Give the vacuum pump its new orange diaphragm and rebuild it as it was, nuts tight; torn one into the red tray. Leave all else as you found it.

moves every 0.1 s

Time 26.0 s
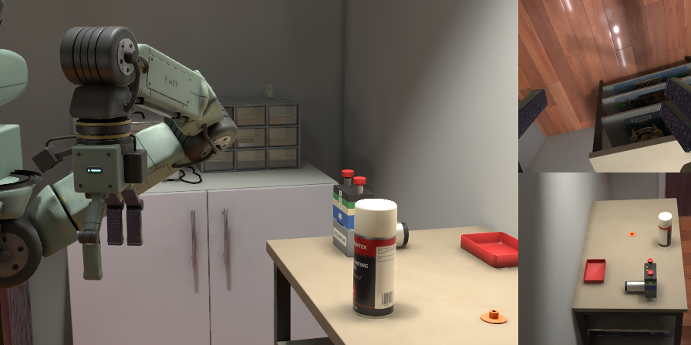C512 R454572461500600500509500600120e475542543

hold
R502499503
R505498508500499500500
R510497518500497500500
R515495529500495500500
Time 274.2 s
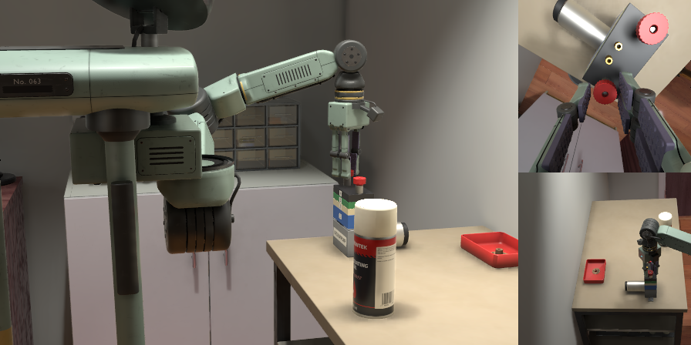C512 R547580643500600500438500422032e462549637

R500500500500444500500e499499500
R500500500500444500500e499500500
R500500500500445500500e500500500
R500500500500444500500e500501500
R500500500500444500500e500500500
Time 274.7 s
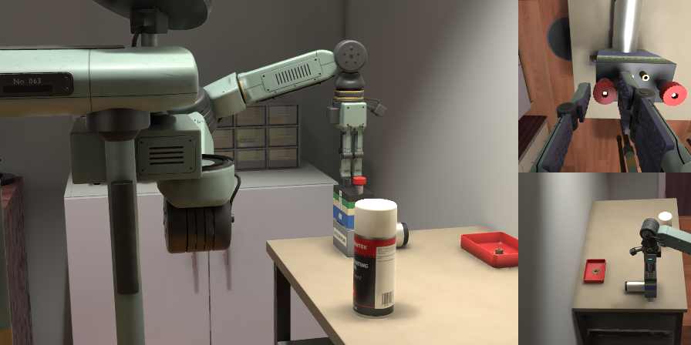C512 R547580643500600500534500406032e462548637

R500500500500444500500e500500500
R499500500500443500500e500500500
R500500500500444500500e500500500
R500500500500443500500e500500500
R500500499500444500500e501501501
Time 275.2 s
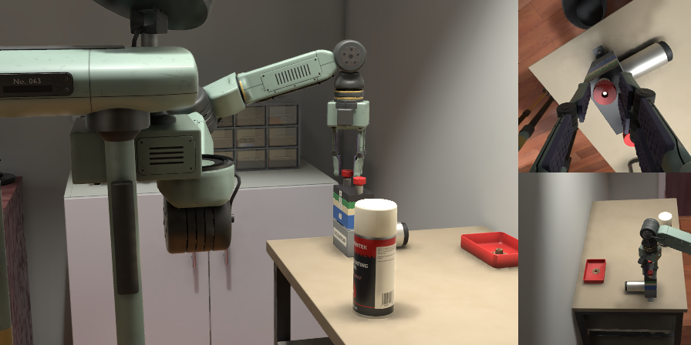C512 R547580643500600500598500480032e462548637

R500500499500445500500e500501501
R500500500500445500500e500500500
R500500500500444500500e500500500
R500500500500444500500e500500500
R500500500500443500500e501500500
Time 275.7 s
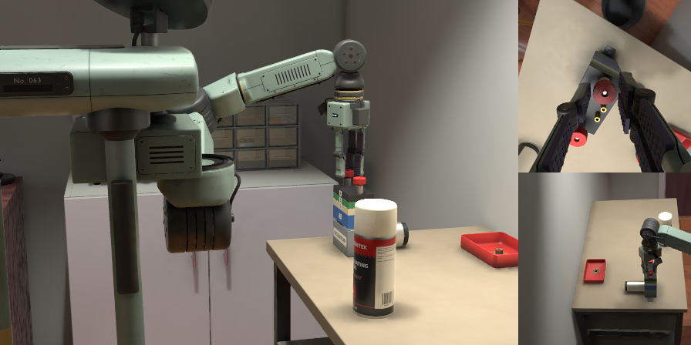C512 R547579643500600500569500572032e462548637

R500501500499448500500e500498499
R500500500499467500500
R500500500500487500500
hold
R500500500500500500500
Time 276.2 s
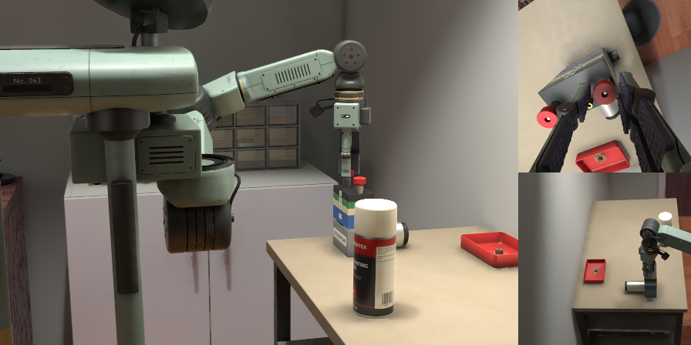C512 R547580643500600500526500597032e462547637

R500500500500501500468
R500500500500508500500
R500500499500518500500
R500500500500533500500e502505502
R500500500500547500500e501502501
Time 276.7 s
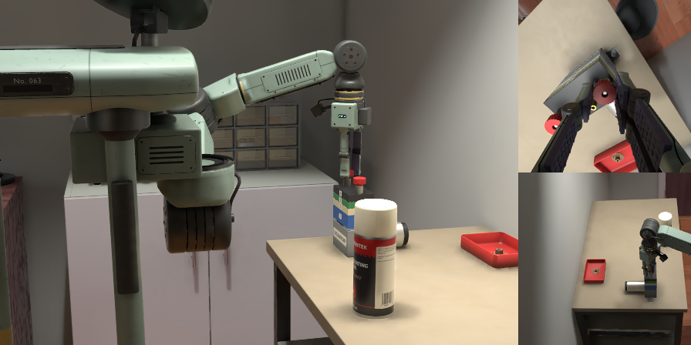C512 R547580643500600500550500587025e462549637

R500500500500554500500
R500500500500554500500e501503502
R500500500500555500500
R500500500500556500500e500501500
R500500500500556500500e500501500
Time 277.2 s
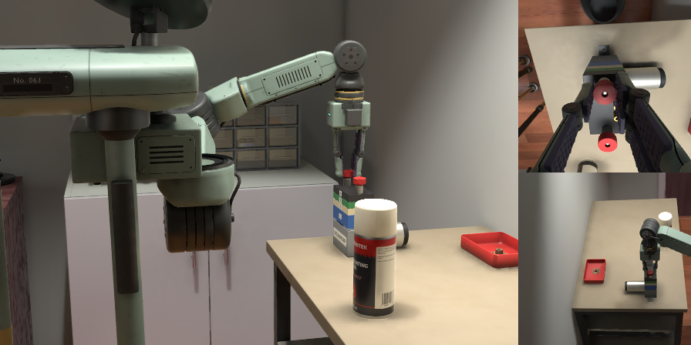C512 R547580643500600500600500506024e463551638

R500500500500555500500e499498499
R500500500500554500500e500500500
R500499500500555500500e499498499
R500499500500555500500e500500500
R500499500500555500500e500498499
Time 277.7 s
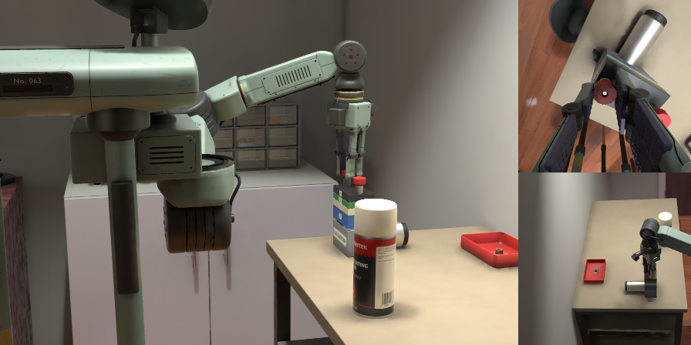C512 R547580643500600500559500419024e463551638

R500499500500555500500e500500500
R500499500500555500500e501502501
R500499500500556500500e500500500
R500499500500555500500e501500500
R500499500500555500500e500498499
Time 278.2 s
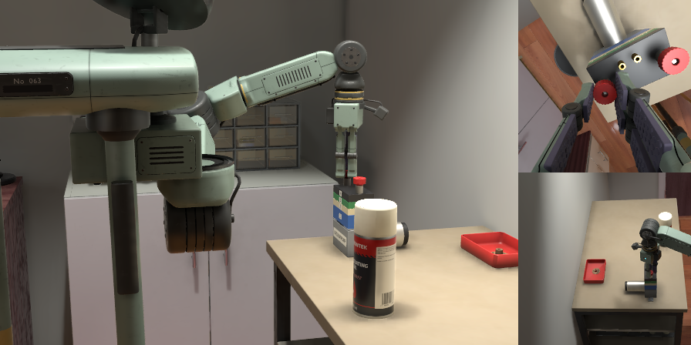C512 R547580643500600500464500407024e463551638

R500499500500556500500e500500500
R500499500500555500500e499498499
R500499500500555500500
R500499500500555500500e500500500
R500499500500556500500e500500500
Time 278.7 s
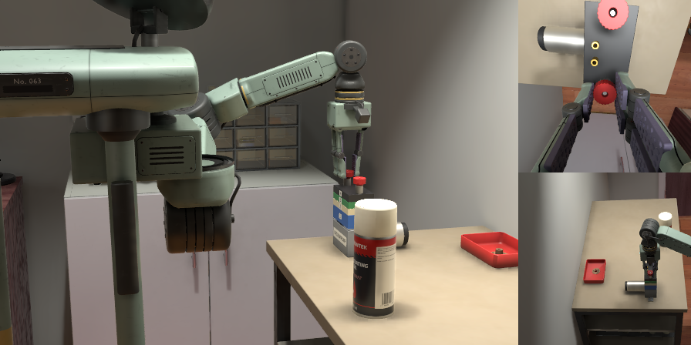C512 R547580643500600500402500480024e463551638

R500499500500556500500e498496498
R500499500500557500500e501502501
R500500501500557500500e499497499
R500500500500558500500e501501501
R500500499500557500500
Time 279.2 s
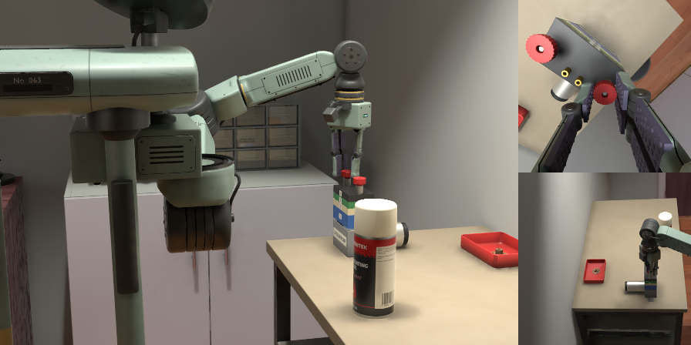C512 R547580643500600500430500571025e463551638

R501500501500553500500
R500500500500535500500
hold
hold
hold
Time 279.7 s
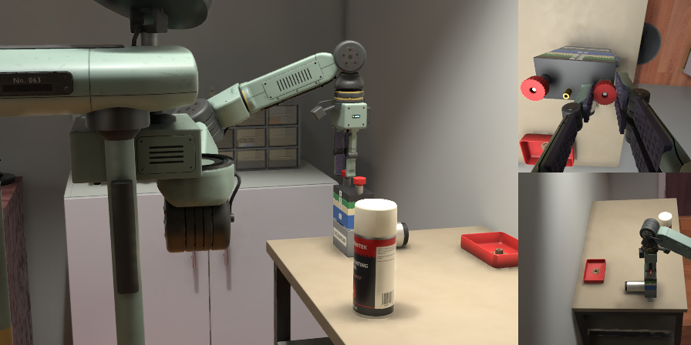C512 R547580643500600500472500596024e465555640

R501500500500502500515
hold
hold
R500500500500500500500
hold
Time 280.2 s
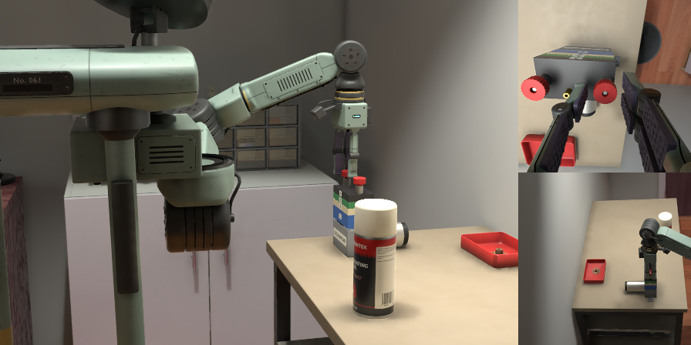C512 R547580643500600500474500596039e465555640

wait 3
R500494500500500500530
R499487500
R496476498
R491470496e497481492
R477477489e481485492
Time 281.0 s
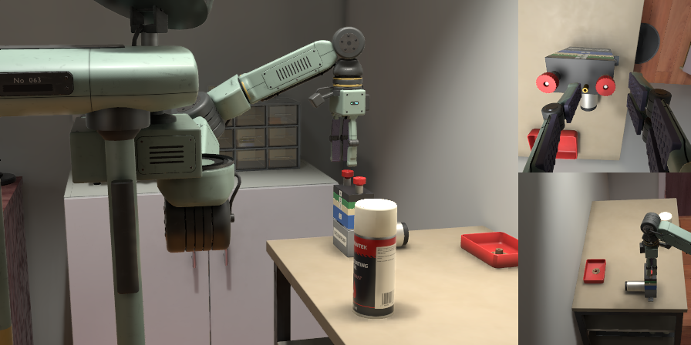C512 R546571642500600500474500596058e465550638

R464487484e466493493
R462495483e463498493
R467498485e469499493
R477499489e478500495
R485499493e487500497
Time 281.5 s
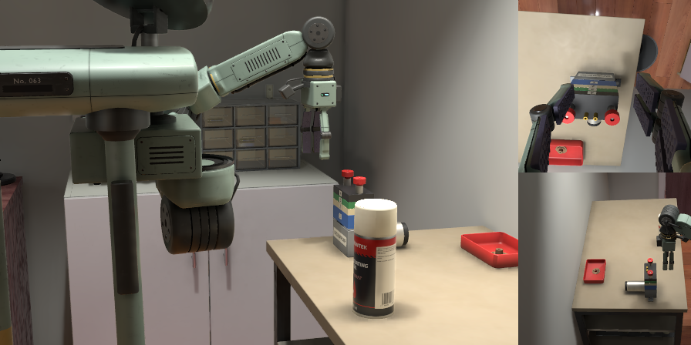C512 R529567635501600500474500596069e449548635

Re494500498
R498501499
hold
R500500500
hold
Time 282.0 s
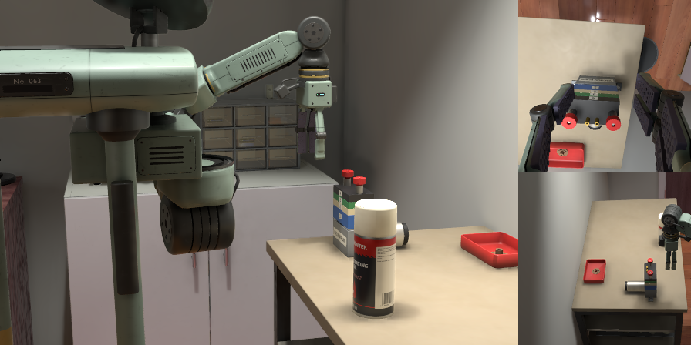C512 R527567634500600500474500596069e448548634

hold
hold
hold
hold
hold
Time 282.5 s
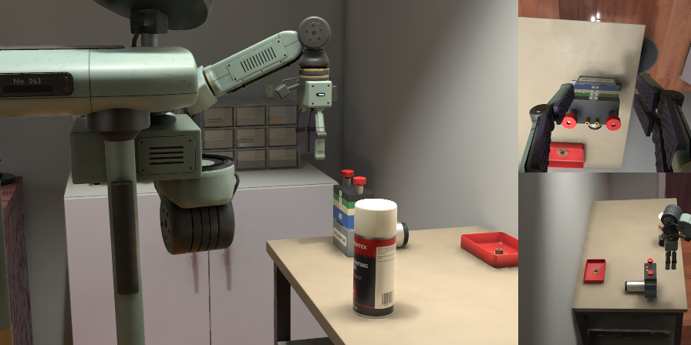C512 R527567634500600500474500596069e448548634

done
